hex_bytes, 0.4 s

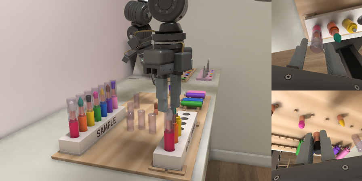R 76 204 964, 30 95 7, -22 -1 97, 14. L 68 158 510, 0 100 0, 71 0 70, 33. Base. Camera 315, -1 24 97, 100 4 0

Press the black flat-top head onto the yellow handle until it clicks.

85C37A6BC89F812A1FFFF72E64E70A800800800B29800800800
